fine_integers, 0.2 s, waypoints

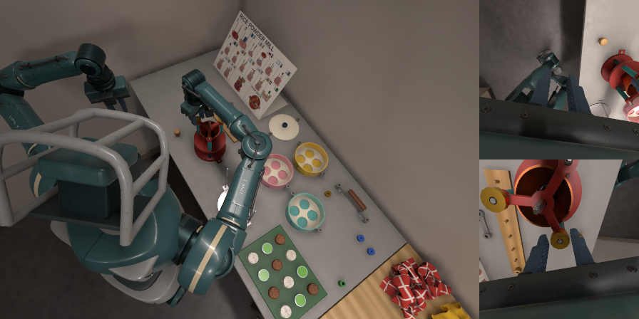R 471 92 187, 0 0 -100, -98 20 0, 34. L 301 281 311, 0 0 -100, 71 -70 0, 25. Base. Camera 9 -249 1020, 42 13 -90, 46 -88 9
47103,9247,18681,-19822,24359,34,3416,30148,28136,31142,28971,12133,52,2503,0,0,0

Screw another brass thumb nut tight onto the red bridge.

47113,9255,18686,-24906,19190,-90,3415,30147,28133,31143,28965,12136,75,2503,1,3,-1
